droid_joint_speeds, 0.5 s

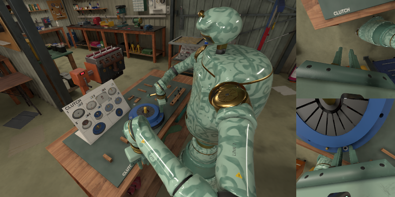R joints 45 41 -71 125 93 -120 98, 314 -150 62, 0 0 -100, 31 -95 0, 21. L joints 64 78 -62 127 122 -113 33, 347 349 208, 0 0 -100, -79 -62 0, 21. Torso joints 417. Base. Camera 249 629 750, 16 -79 -59, -99 -14 -7

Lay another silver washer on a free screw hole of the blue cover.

[0.18, 0.05, 0.24, -0.28, 0.30, -0.07, -0.66, 0.77, 0.00, 0.00, 0.00, 0.00, 0.00, 0.00, 0.00, 0.81, 0.001, 0.000, 0.000, 0.000]
